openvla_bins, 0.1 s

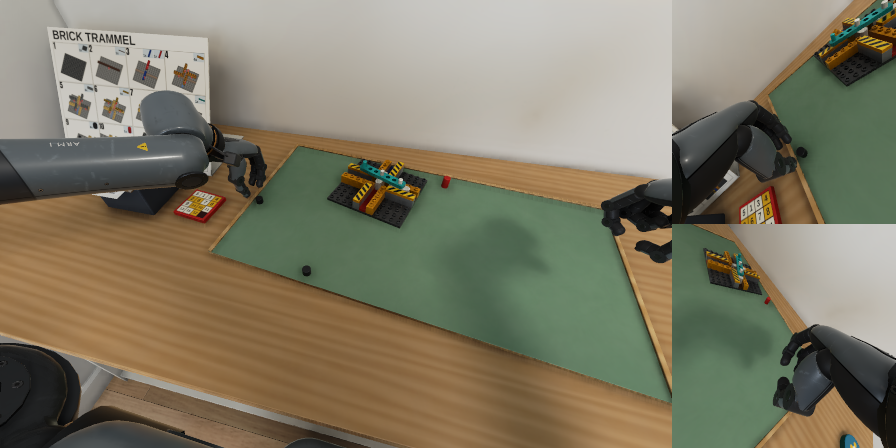R 433 25 434, 0 68 74, -20 -72 66, 8, tips 17 29 108, 25 63 109, 6 44 75, -13 40 66. L -183 -82 629, 0 67 74, -37 68 -63, 21, tips 17 -28 123, 25 -65 124, 6 -66 124, -13 -40 67. Base. Camera 458, 0 -68 -73

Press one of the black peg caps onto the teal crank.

128 128 128 128 128 128 21 128 128 128 128 128 128 128 128 128 128 128 128 128 128 128 128 128 128 57 128 128 128 128 128 128 128 128 128 128 128 128 128 128 128
